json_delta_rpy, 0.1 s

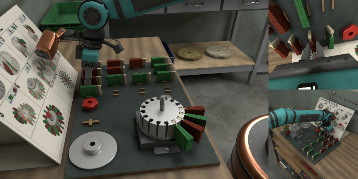R 923 11 44, 21 3 -98, -12 99 0, 19. Camera 755 647 441, 2 -82 -57, -100 -1 -1

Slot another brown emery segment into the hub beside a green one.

{"arm": {"grip": 0.00}}
